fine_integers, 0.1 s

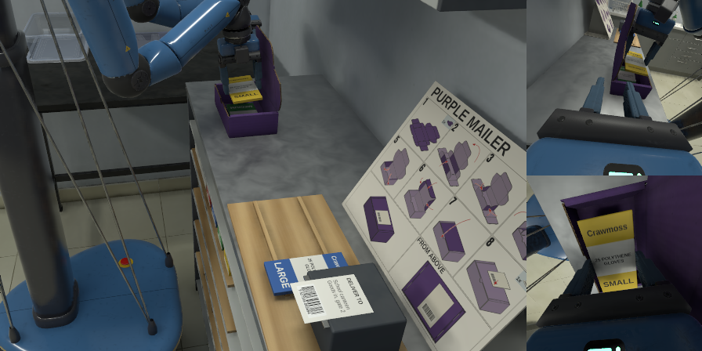R 434 -3 95, 11 0 -99, 99 0 11, 73. L 502 193 125, 2 -97 -26, -100 -2 -2, 36. Base. Camera 170 -1210 637, 22 81 -55, 97 -24 4
43414,-307,9457,21636,21708,1158,7262,50151,19261,12501,14118,-13988,11009,3621,0,0,0

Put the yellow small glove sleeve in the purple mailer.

43886,-307,8427,21634,21710,1140,6945,50158,19283,12499,14136,-14001,10990,3621,-6,9,1
